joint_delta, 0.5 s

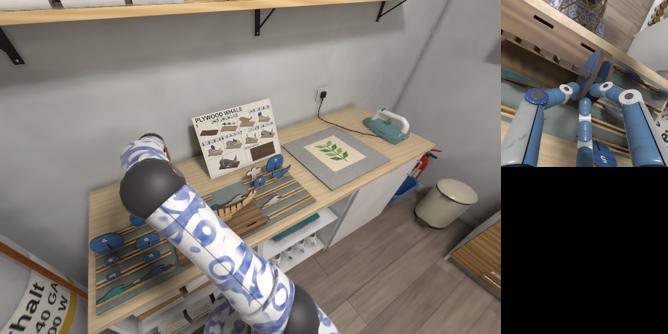R joints -37 44 -38 82 26 88 -94, 478 120 138, -41 0 -91, 2 100 -1, 15, tips 0 -17 147, 13 9 146, -12 8 145. Torso joints 521. Base. Camera 12 110 732, 64 -36 -68, -50 -87 0

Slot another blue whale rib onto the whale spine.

R495486469491500522506509t500496500i505502501m494502501 T499
